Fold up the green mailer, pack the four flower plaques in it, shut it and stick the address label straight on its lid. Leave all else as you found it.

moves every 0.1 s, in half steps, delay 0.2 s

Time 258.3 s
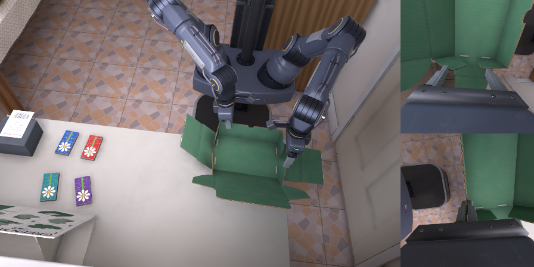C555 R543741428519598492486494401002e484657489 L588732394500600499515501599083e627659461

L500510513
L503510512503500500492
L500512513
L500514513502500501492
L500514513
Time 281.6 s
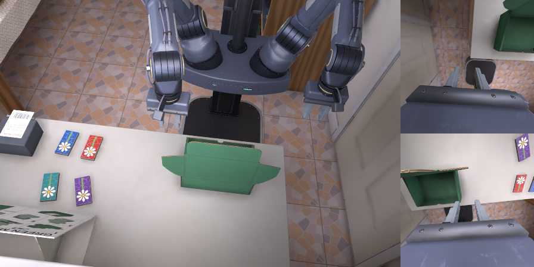C555 R487694390500600500401500513036e475629467 L596694402500600501401500514036e613616475

hold
hold
hold
hold
hold
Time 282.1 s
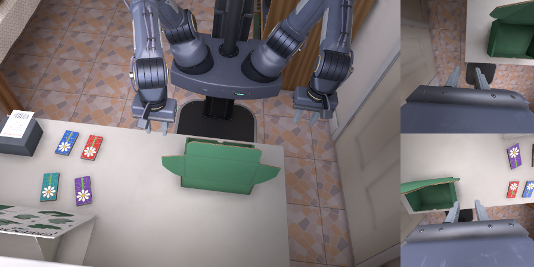C555 R483693387500600500401500513036e471629464 L592693399500600500401500514036e610616473

hold
hold
R454504488497494500538
R408512476492486501500
R383538469489480502500
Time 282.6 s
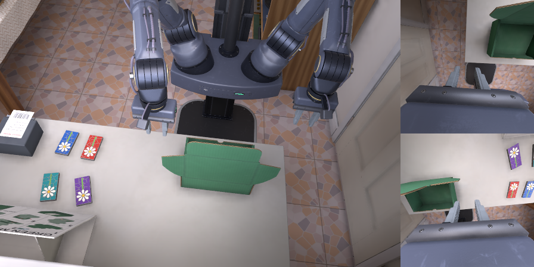C555 R480694385500600499401500511036e470629464 L592693399500600500401500514036e609616473

R392560471487478500500
R396578472487478500500
R400582473487480500500
R402586474487480500500
R400588473488478499500
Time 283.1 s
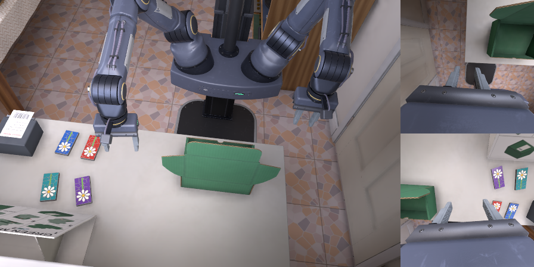C555 R452710377501599489400500493074e459637461 L592693398500600500401500514036e610616473

R403588472488478499500
R405586473488482499500
R409582474491488498500
R417574477494492501500
R448546486
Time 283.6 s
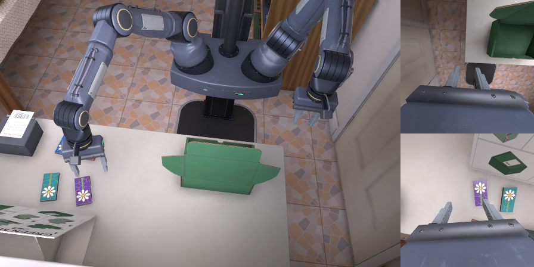C555 R426733370505598481403501476074e446656454 L592693399500600500401500514036e610616473

R481516496
hold
hold
hold
hold
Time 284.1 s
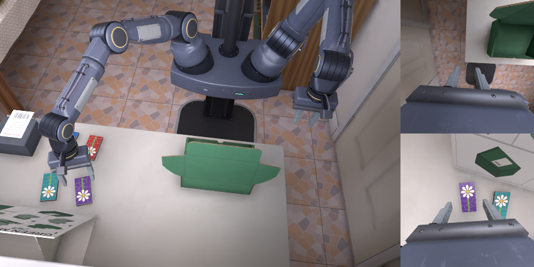C555 R419739368505598480403500475074e444663451 L592693399500600500401500514036e610616473

hold
R503496500
hold
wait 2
R498528499500502500500
R498558496
